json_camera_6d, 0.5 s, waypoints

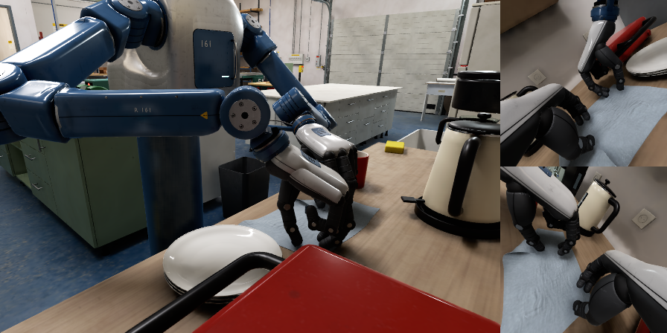R 117 137 598, 0 94 33, 100 2 -4, 29, tips 21 42 176, 34 92 178, 9 92 178, -14 58 94, -30 56 85. L 183 83 724, 14 99 5, -44 1 90, 34, tips 21 -39 176, 34 -95 178, 9 -94 178, -14 -57 94, -30 -56 84. Camera 344, 0 -95 -32
{"right": {"position": [0.117, 0.137, 0.598], "rotation": [0.045, -0.329, 0.943, 0.999, 0.019, -0.041], "gripper": 0.029, "thumb": [0.021, 0.042, 0.176], "index": [0.034, 0.092, 0.178], "middle": [0.009, 0.092, 0.178], "ring": [-0.014, 0.058, 0.094], "little": [-0.030, 0.056, 0.085]}, "left": {"position": [0.183, 0.083, 0.724], "rotation": [-0.888, 0.152, -0.434, -0.437, 0.014, 0.899], "gripper": 0.034, "thumb": [0.021, -0.039, 0.176], "index": [0.034, -0.095, 0.178], "middle": [0.009, -0.094, 0.178], "ring": [-0.014, -0.057, 0.094], "little": [-0.030, -0.056, 0.084]}}

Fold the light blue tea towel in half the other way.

{"right": {"position": [0.116, 0.143, 0.599], "rotation": [0.044, -0.329, 0.943, 0.999, 0.017, -0.041], "gripper": 0.034, "thumb": [0.019, 0.037, 0.177], "index": [0.033, 0.093, 0.178], "middle": [0.009, 0.092, 0.178], "ring": [-0.014, 0.058, 0.094], "little": [-0.030, 0.056, 0.084]}, "left": {"position": [0.180, 0.078, 0.746], "rotation": [-0.888, 0.152, -0.434, -0.437, 0.015, 0.899], "gripper": 0.036, "thumb": [0.021, -0.037, 0.177], "index": [0.034, -0.094, 0.179], "middle": [0.009, -0.094, 0.178], "ring": [-0.014, -0.057, 0.094], "little": [-0.030, -0.056, 0.085]}}
